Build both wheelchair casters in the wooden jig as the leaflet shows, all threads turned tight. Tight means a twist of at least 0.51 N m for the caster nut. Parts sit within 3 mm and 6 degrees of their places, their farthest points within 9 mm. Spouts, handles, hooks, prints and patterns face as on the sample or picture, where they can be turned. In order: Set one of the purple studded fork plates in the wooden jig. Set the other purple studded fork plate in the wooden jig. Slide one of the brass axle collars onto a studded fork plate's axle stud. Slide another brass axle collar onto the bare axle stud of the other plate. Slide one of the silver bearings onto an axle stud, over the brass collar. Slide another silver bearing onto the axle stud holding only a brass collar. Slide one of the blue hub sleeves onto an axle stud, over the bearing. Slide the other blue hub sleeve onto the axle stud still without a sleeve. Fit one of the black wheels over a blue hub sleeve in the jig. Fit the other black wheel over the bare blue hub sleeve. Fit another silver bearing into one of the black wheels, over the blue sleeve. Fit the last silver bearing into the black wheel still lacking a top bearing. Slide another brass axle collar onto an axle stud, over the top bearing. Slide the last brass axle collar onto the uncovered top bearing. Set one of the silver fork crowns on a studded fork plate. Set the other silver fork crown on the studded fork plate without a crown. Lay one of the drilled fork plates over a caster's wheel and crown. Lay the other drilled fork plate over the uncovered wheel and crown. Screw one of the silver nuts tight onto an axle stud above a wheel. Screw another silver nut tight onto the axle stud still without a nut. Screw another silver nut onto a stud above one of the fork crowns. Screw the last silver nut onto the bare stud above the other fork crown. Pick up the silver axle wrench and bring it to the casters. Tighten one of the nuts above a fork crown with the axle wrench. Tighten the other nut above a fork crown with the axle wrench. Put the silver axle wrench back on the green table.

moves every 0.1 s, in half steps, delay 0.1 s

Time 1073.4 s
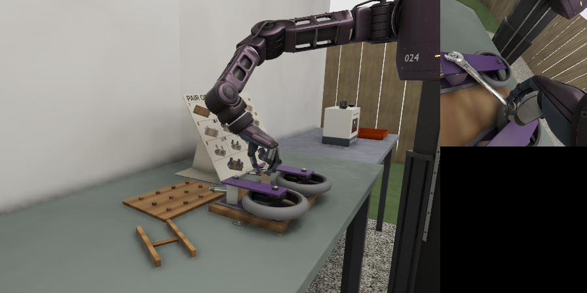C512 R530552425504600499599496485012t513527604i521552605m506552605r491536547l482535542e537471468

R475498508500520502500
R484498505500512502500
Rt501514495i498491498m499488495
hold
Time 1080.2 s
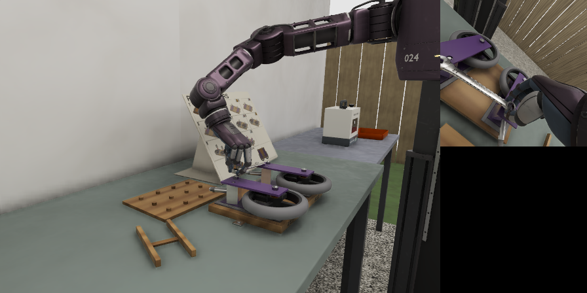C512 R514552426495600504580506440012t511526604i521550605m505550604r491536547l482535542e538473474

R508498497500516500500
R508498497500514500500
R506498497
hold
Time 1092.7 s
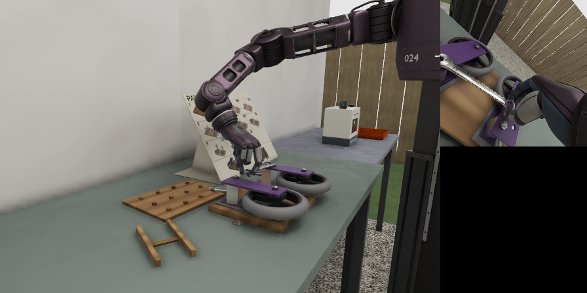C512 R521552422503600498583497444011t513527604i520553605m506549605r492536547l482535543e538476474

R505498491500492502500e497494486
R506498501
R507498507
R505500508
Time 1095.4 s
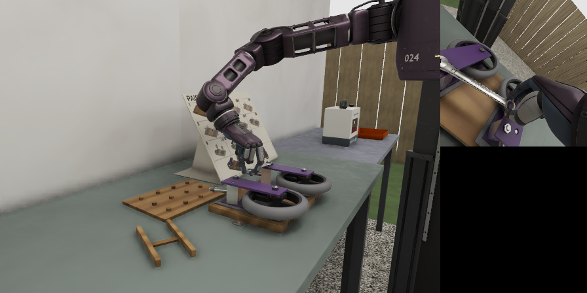C512 R522552425503600498584497447011t512527604i520552605m505549605r492536547l482535543e538475476

R502500496
R501500492
R501498490t502512497i498491497m500497500
R501498488m500498500
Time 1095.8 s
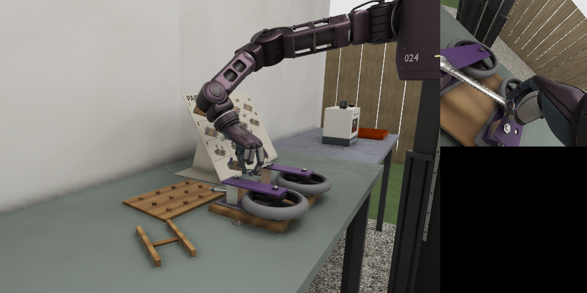C512 R522552424503600499585497447010t512527604i520552605m505548605r492536547l482535543e538475475

R501498490
R501498494t502512496
hold
hold
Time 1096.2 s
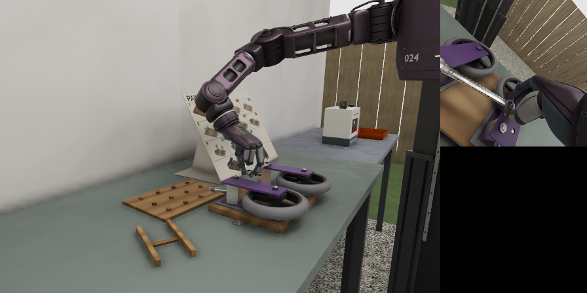C512 R522552423503600499585497447011t512527604i520552605m505549606r492536547l482535543e538475474

R502498498
R503498494
R507498489498498502500
R511498485498494502500
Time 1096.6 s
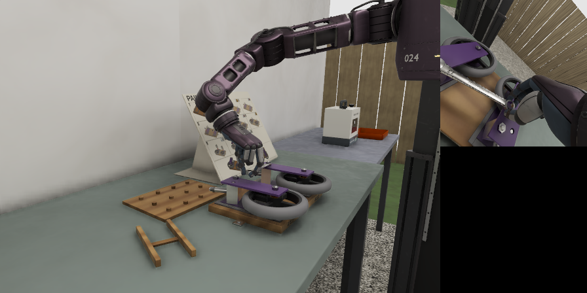C512 R522552422503600499585497447011t512527604i520552605m505549606r492536547l482535543e538476473

R515498487500492500500
R515500491500492500500
R512500499
R509498505
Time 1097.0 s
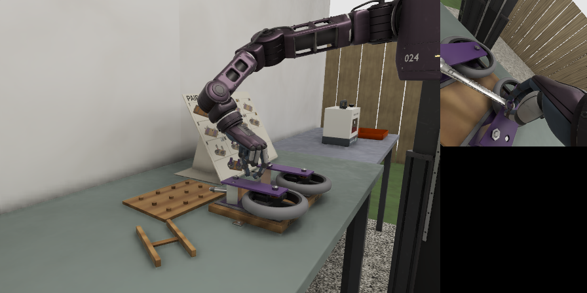C512 R524552420503600498587497451011t512527604i520552605m505549606r492536547l482535543e538476472

R505498508
R503500508
R502500504
hold
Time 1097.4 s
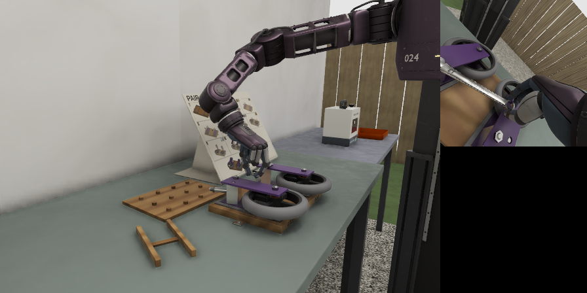C512 R524552421503600498587497451011t512527604i520552605m505549606r492536547l482535543e538475474

hold
R502498500502500500500
R502498502502502500500
R502498502
R502498504
R503498506
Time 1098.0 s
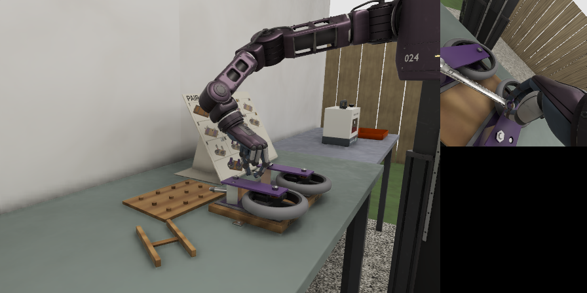C512 R524552422503600499587497451011t512527604i520552605m505549606r492536547l482535543e538475474

R505498506
R505498506
R503498506
R503498506
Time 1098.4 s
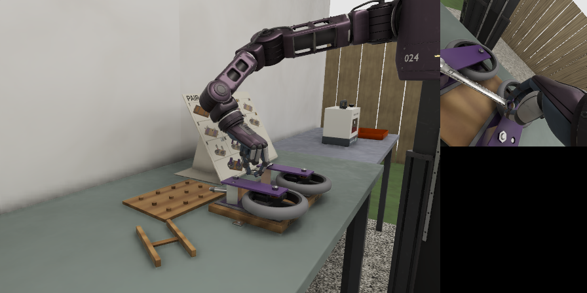C512 R525552423503600499587497451011t512527604i520552605m505549606r492536547l482535543e538475475

R505500506e500490504
R505500506t503513496i498490496m500496498e498494500
R504498504502502500500t503515495i498489496
R502498504t504516494m500495497
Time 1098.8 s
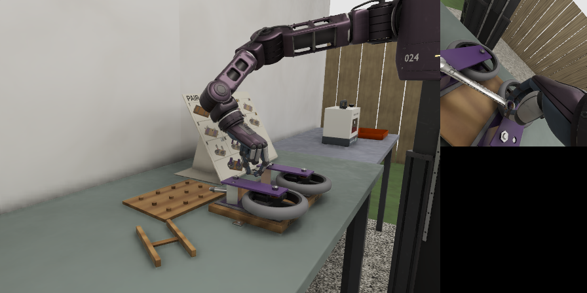C512 R525552424503600498587497451011t512527604i520552605m505549605r492536547l482535543e538474476

Rt504517494i498488496m500494498
hold
hold
R504500502
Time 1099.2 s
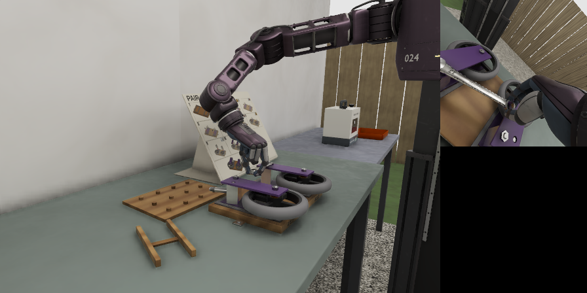C512 R524552424503600499586497450010t512527604i519552605m505549605r492536547l482535543e538474476

R504500500
R504500498
R503498494
R501498492
R501498490t503513496i499490496m500497498
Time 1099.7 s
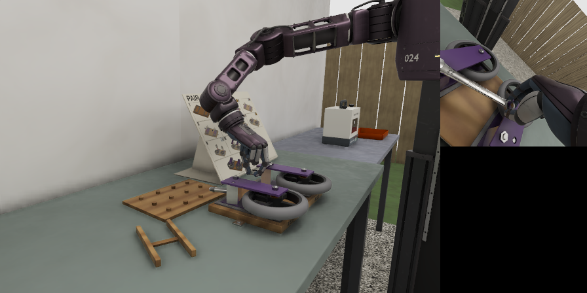C512 R525552423503600499586497450010t512527604i519552605m505548605r492536547l482535543e538474475

R503498490t502512497i499491497m500498499
R503498490
hold
hold
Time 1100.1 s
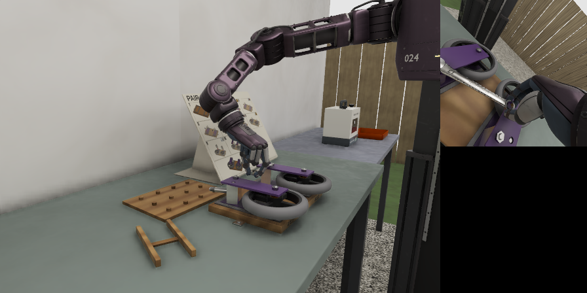C512 R524552421503600499586497450011t512527605i520552605m505549605r492536547l482535543e538474474

hold
R498500502498502500500
R494500503498506500500
R489500507500512500500
R483500510500514500500
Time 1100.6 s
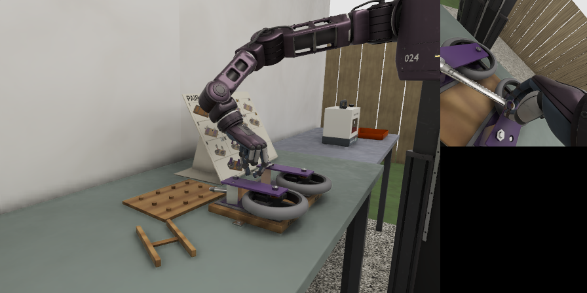C512 R524552422503600498586497448011t512527605i520552605m505549605r492536547l482535543e538475474

R481498512500514500500
R485498509500514502500
R491498509500510502500
R497498506500506500500
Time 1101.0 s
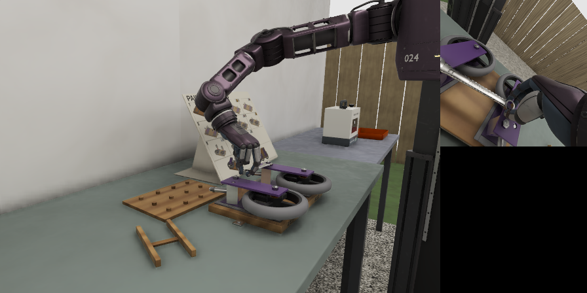C512 R519552424502600498579497439011t512527605i520552605m505549605r492536547l482535543e538475477

R501498506
R503500506
R505500506
R505498506
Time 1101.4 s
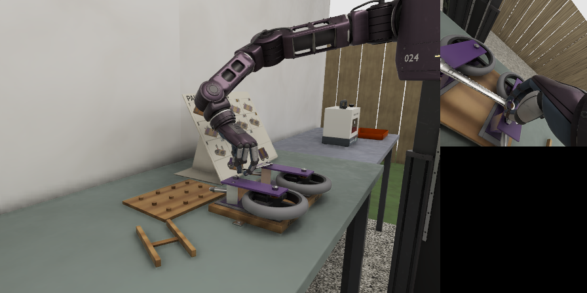C512 R519552426503600498578497438011t512527605i520552605m505549605r492536547l482535543e539476478

R505498506
R505498506
Rt503514495i498490496m500496498
Rt504516495i498489496m500495498
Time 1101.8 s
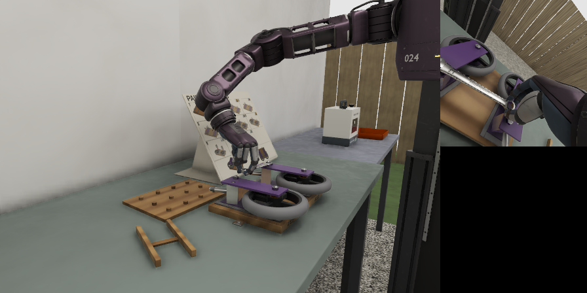C512 R519552426502600498578497438011t512527605i520552605m505549605r492536547l482535543e539475479

R504500504500500500500t504517494
hold
hold
R506498499i499488496m500494498
R506498497
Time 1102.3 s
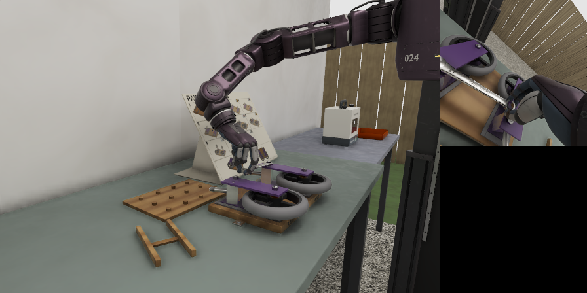C512 R519552427502600497578497438010t512527604i519552605m505549605r492536547l482535543e539475479

R503500494
R503500490
R501498490
R501498490t502511497i497491497m500498499
